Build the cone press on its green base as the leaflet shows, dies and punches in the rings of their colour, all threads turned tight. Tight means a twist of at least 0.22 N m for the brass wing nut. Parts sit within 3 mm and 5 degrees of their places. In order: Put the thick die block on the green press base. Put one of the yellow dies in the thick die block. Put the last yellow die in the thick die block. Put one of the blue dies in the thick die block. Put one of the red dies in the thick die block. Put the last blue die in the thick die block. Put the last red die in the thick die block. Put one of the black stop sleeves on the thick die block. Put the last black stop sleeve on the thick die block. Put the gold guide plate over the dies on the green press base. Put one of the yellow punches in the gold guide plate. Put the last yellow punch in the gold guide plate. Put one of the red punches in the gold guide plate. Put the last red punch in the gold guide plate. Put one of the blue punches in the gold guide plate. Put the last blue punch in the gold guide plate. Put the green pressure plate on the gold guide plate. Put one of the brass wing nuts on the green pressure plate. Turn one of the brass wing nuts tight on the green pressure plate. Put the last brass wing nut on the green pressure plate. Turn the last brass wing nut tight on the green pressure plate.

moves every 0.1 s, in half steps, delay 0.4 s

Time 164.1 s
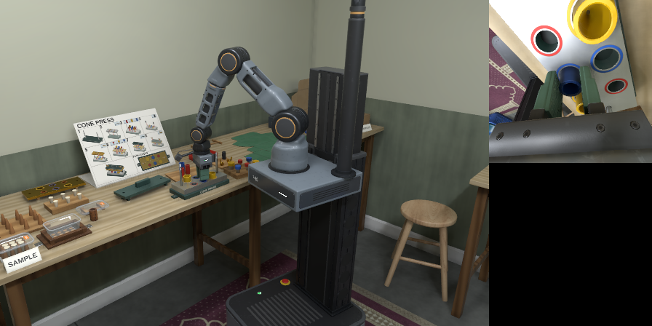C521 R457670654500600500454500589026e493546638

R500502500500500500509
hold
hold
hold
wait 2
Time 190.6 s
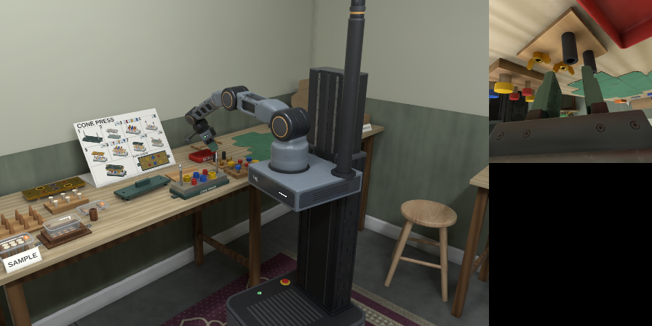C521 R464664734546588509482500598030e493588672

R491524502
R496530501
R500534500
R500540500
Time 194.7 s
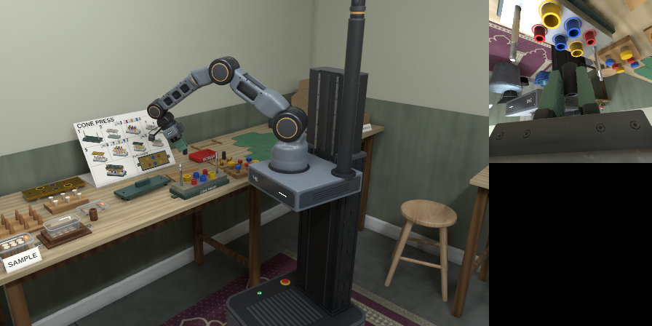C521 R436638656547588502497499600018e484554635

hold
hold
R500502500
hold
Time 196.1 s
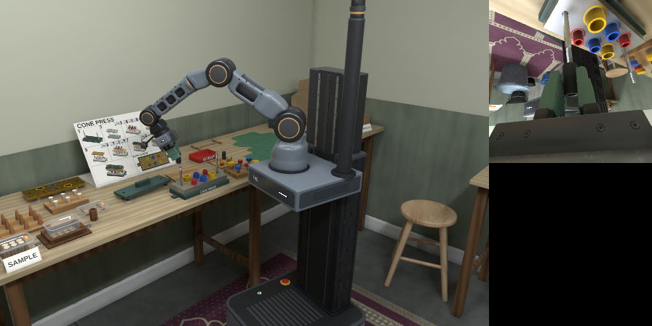C521 R434641640547588501499499600018e481555627

R500512500
R500514500
R500514500
R500514500
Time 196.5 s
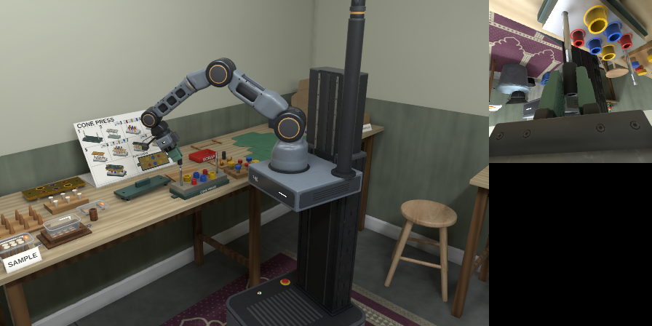C521 R434643641547588501499499600018e481555627

R500514500
R500514500
R500514500
R500512500
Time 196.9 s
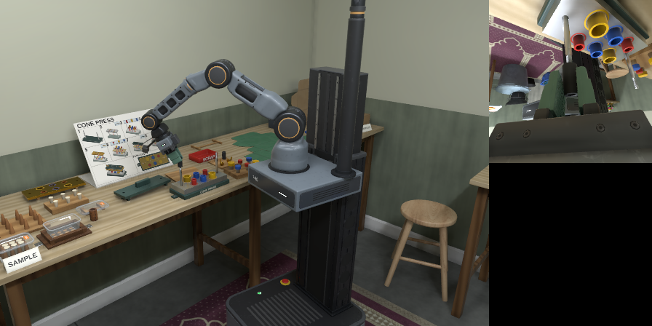C521 R435645641547588501499499600018e481556627

R500512500
R500512500
R500510500
hold
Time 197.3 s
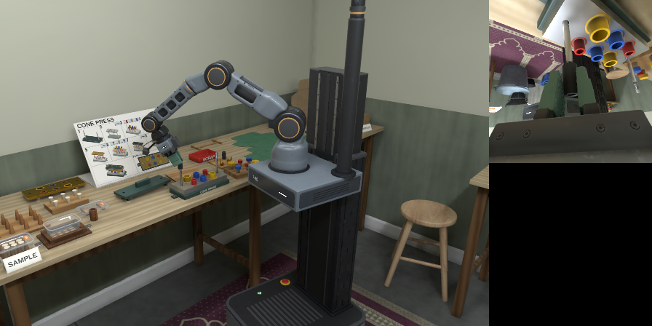C521 R435648641547588501499499600018e480557627

hold
hold
R500516500
R500532500
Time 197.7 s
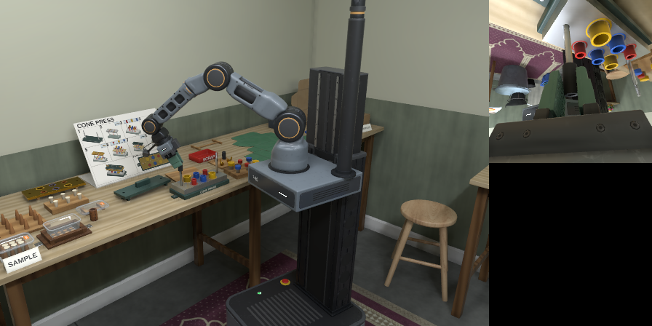C521 R435650641547588501499499600018e479558627

R500540500
R500540500
R500540500
R500538500
R500538500
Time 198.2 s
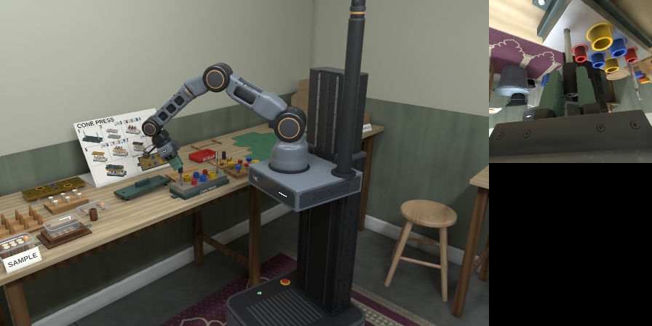C521 R435653641547588501499499600018e478560628

R500538500
R500530500
R500520500
R500510500
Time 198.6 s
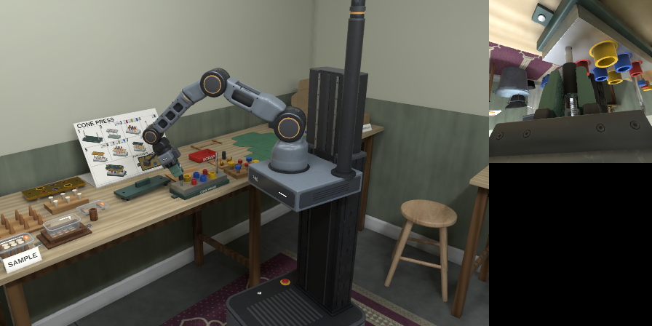C521 R435660641547588501499499600018e476565628

R500506500
hold
hold
R500502500
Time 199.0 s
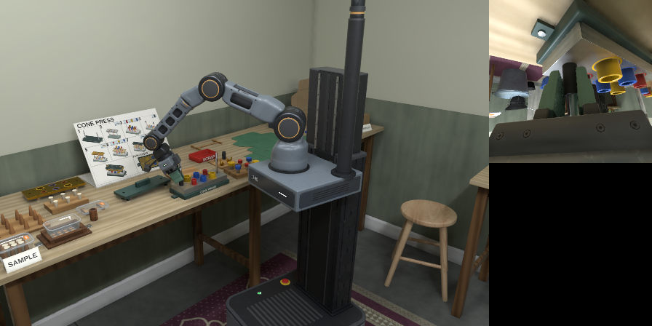C521 R434666641547588501499499600018e474568628

hold
hold
hold
R500502500500500500511
R500504500
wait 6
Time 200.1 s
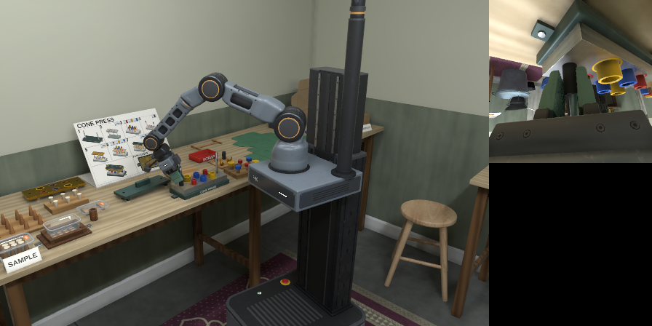C521 R434666641547588501499499600019e474568628

R496496501
R483486501
R470476500
R462468499
R461466508
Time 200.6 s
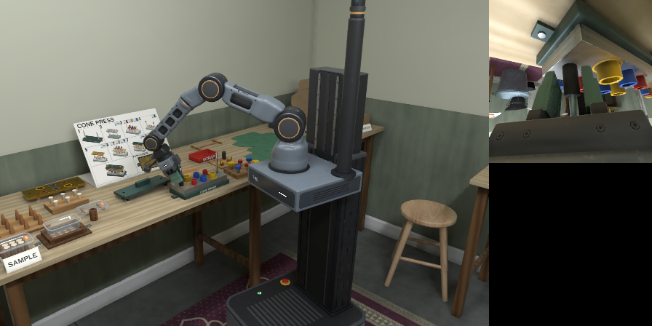C521 R434667641547588501499499600029e474568628

R468472530
R477480561500498500500
R483486596500496500500
R492492617500496500500
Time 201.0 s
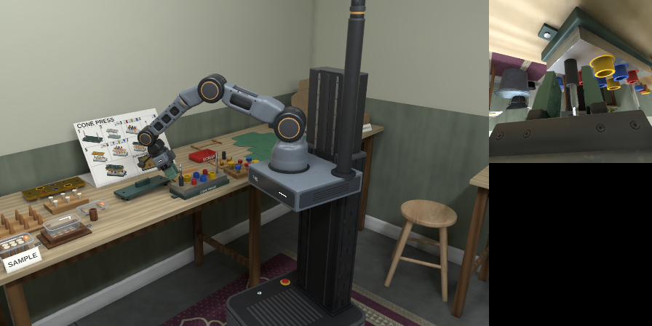C521 R428661641547588501499499600029e473569628

R511498628500494500500
R534500628500492500500
R556500621502492499500
R573504613502492499500
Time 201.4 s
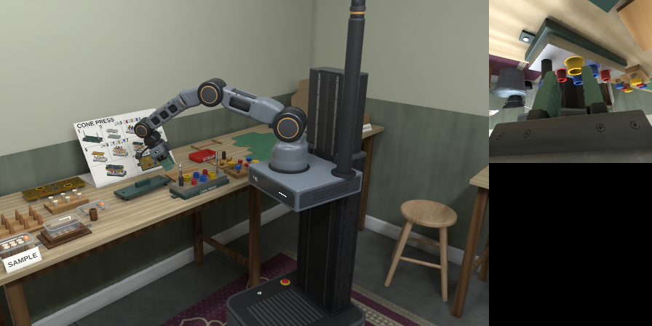C521 R423656655547588502497500600029e473574633

R585506603500492500500
R592506599501490502500
R596506595501490502500
R597508592502492499500
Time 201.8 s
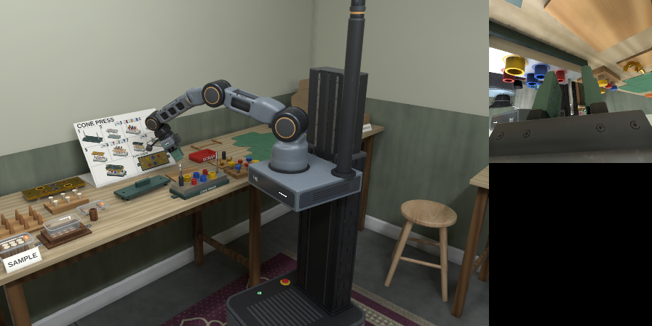C521 R431656681547588504492500600029e476578646

R595510593502492499500
R589512598500492500500
R582516606500492500500
R569518611500492500500
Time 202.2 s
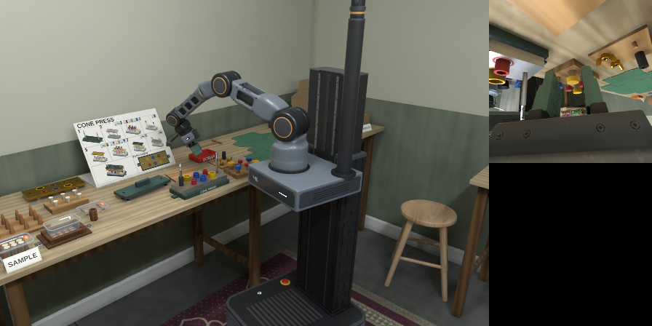C521 R450657702546588507486500599029e485570656

R549522612502494499500
R529524599502496499500
R512526574
R501522547
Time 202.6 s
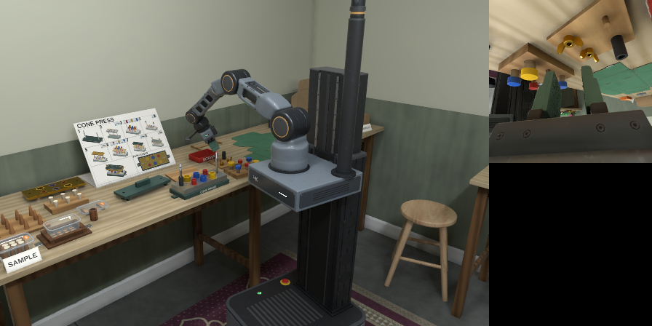C521 R468659723546588509480500598029e494570666

R496514521
hold
hold
R499502498500498500500
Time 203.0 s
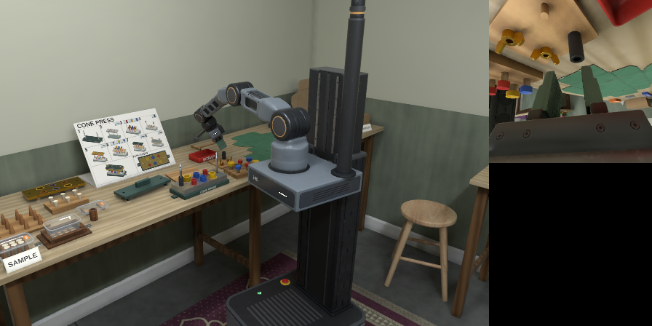C521 R473664742546588511478500597029e498584675

hold
R498506501
R498520501
R498534501
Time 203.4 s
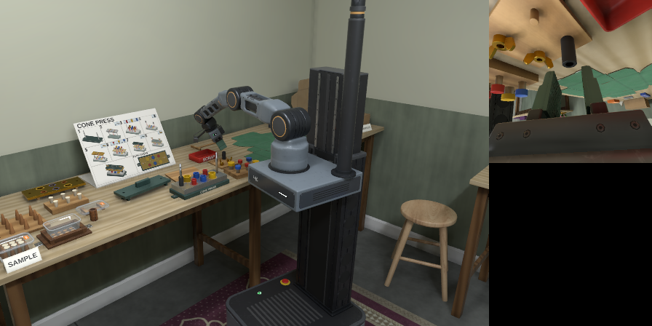C521 R473665743546588511478500597029e498589676

R500542500
R500542500
R500534500
R498522501
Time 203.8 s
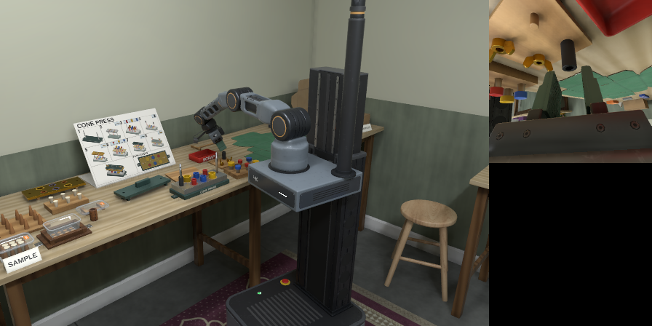C521 R473667743546588511477500597029e498590676

hold
R499504498
hold
hold
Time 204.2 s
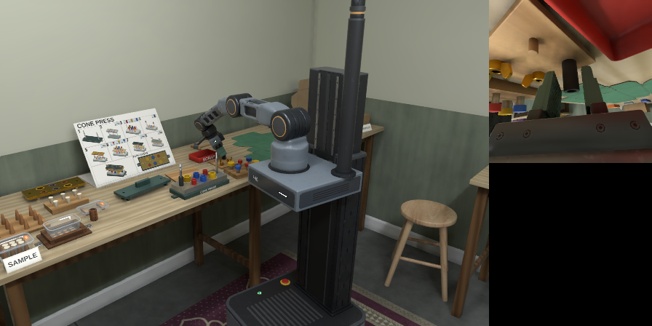C521 R473674744546588511477500597029e497597677

R500502500500500500471
hold
hold
hold
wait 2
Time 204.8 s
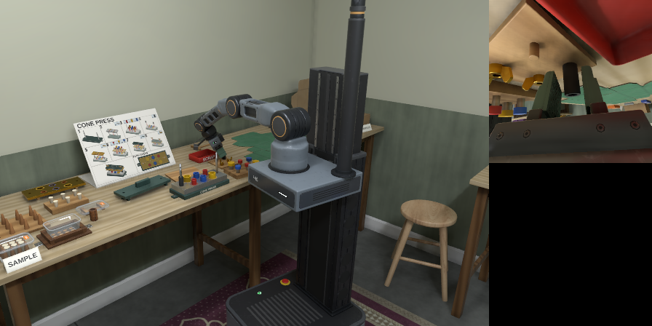C521 R473675743546588511477500597029e497598677

R500494500
R500474500
R499452496500498500500
R499436483500494500500
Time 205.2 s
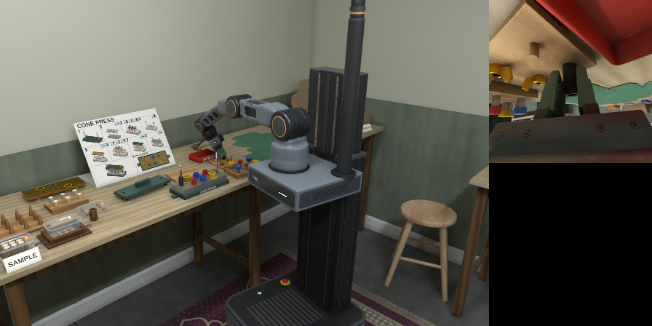C521 R473675743546588511477500597018e497598677

R495426461500490500500
R493420429500484500500
R490422402500480500500
R490432386500476500500
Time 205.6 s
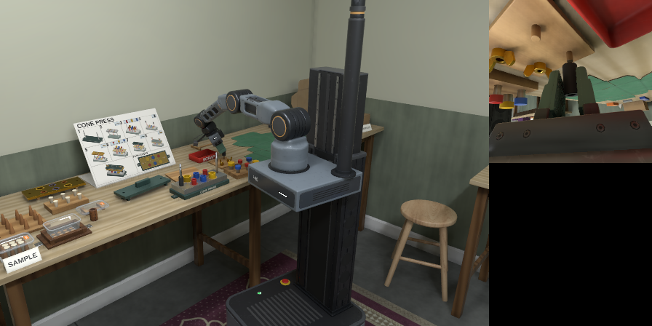C521 R473668743546588512476500597018e497592676

R489442377499472498500
R489450372499470498500
R488456370497470500500
R487464369497472500500
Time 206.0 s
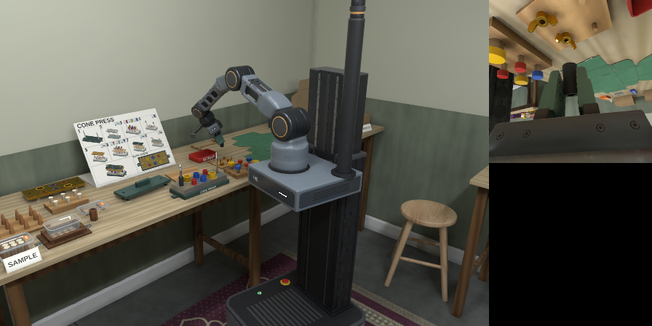C521 R471650724543588519462499592018e498560664

R488472370499474498500
R488482373500478500500
R490496389500484500500
R492512421497490500500
